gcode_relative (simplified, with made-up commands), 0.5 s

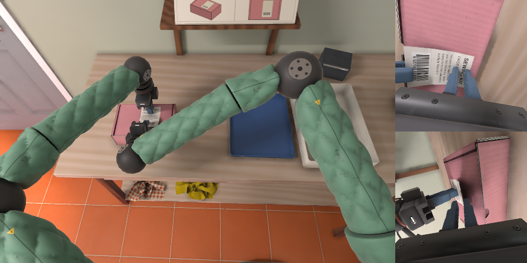R 772 198 106, 82 -28 -50, -47 16 -87, 12. L 856 167 85, 1 0 -100, 94 -34 1, 14. Base. Camera 246 154 856, 50 -14 -86, -33 -94 -3

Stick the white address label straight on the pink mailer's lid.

T1 G91 G1 X-50.8 Y-2.2 Z37.2
T2 G91 G1 X1.0 Y1.3 Z9.0 A0.0 B0.0 C0.0 S13.9
